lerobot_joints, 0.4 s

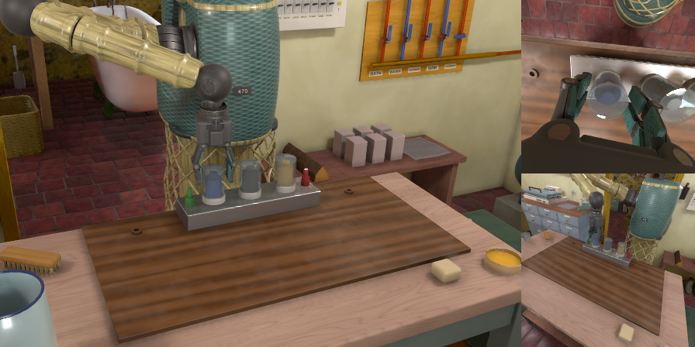R joints 122 49 57 119 -76 -74 67, 639 -206 130, 0 0 -100, 10 100 0, 64. Torso joints 624. Camera 1878 -523 731, -85 30 -42, 32 95 3
{"j1.pos": 122.0, "j2.pos": 49.4, "j3.pos": 56.8, "j4.pos": 119.1, "j5.pos": -75.8, "j6.pos": -73.9, "j7.pos": 67.4, "grip.pos": 57, "t1.pos": 624.3}

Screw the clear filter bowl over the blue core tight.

{"j1.pos": 119.9, "j2.pos": 50.2, "j3.pos": 59.4, "j4.pos": 119.1, "j5.pos": -76.7, "j6.pos": -75.3, "j7.pos": 36.9, "grip.pos": 57, "t1.pos": 624.5}
